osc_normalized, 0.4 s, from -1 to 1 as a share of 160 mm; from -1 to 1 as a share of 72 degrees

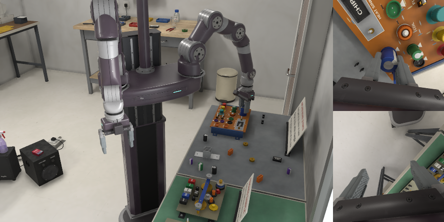R 320 -260 245, 0 0 -100, 0 100 0, 94. L 17 556 71, 0 0 -100, -100 -8 0, 33. Base. Camera 1322 -490 938, -81 35 -47, 40 91 -1

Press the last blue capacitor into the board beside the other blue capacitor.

[0.001, -0.003, -0.001, 0.000, 0.000, 0.000, -1.00, -0.001, -0.006, -0.025, 0.000, 0.000, 0.000, 1.00, 0.000, 0.000, 0.000]
